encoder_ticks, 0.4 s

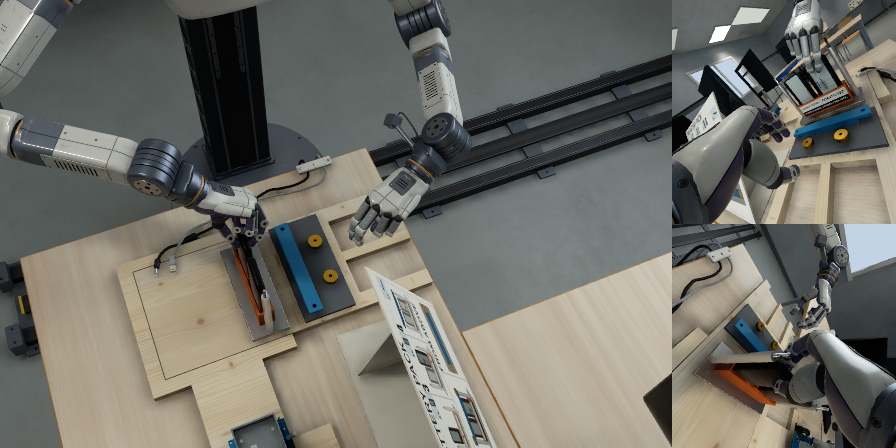R joints 50 55 -69 115 -110 44 135, 502 -137 155, 43 0 -90, 0 100 0, 10, tips 15 34 124, 24 59 126, 7 59 125, -10 43 56, -22 42 51. L joints 16 24 -20 93 81 -55 -58, 544 83 110, 21 -45 -87, -37 79 -50, 44, tips 15 -17 125, 23 -76 125, 6 -76 126, -10 -40 66, -22 -39 60. Torso joints 733. Camera 1143 -249 1340, -45 20 -87, 37 93 2
2621,2679,1268,3354,795,2547,3585,10,15,34,124,24,59,126,7,59,125,-10,43,56,-22,42,51,2234,2325,1818,3108,2967,1420,1390,44,15,-17,125,23,-76,125,6,-76,126,-10,-40,66,-22,-39,60,733

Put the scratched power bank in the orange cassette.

2619,2681,1268,3354,796,2546,3583,17,16,29,124,24,63,125,6,63,125,-10,42,56,-21,41,52,2234,2325,1818,3108,2966,1420,1390,44,15,-17,124,23,-76,125,6,-76,126,-10,-40,66,-22,-39,60,733
